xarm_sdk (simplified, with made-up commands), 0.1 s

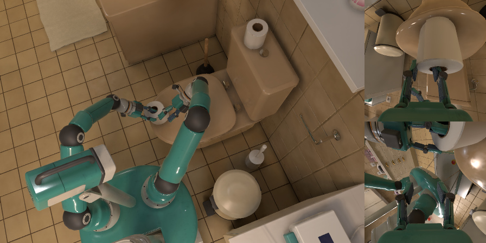R 351 -291 656, -17 81 -56, -12 -58 -81, 56. L 424 -239 558, -29 -66 -69, 91 -41 0, 33. Camera -170 -244 2010, 33 -8 -94, -36 -93 -5
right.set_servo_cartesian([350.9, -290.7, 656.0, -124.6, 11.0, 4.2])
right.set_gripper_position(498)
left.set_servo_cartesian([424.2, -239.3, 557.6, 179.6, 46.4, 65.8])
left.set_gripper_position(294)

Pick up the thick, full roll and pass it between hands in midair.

right.set_servo_cartesian([349.8, -281.9, 653.7, -123.7, 16.2, 2.4])
left.set_servo_cartesian([419.2, -226.1, 578.3, 177.6, 46.7, 63.3])
left.set_gripper_position(195)
